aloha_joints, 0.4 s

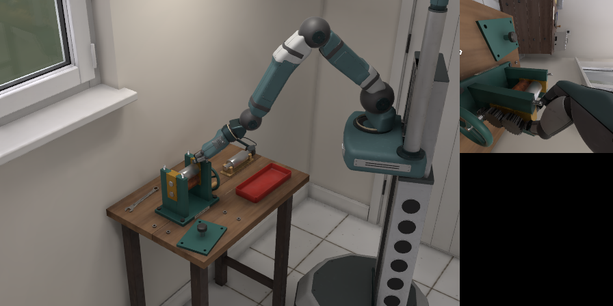R joints -21 38 114 -29 -60, 643 198 173, 65 -31 -69, 43 90 0, 11, tips 16 29 124, 15 65 125, 6 43 65. Torso joints 658. Base. Camera 168 1896 1266, 18 -84 -52, -98 -21 0
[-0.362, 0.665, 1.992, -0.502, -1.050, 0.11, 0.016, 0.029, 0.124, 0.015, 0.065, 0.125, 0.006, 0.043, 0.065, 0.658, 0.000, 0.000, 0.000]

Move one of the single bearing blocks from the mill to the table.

[-0.363, 0.628, 2.002, -0.476, -1.050, 0.00, 0.019, 0.057, 0.113, 0.020, 0.036, 0.113, 0.006, 0.044, 0.063, 0.658, 0.000, 0.000, 0.000]
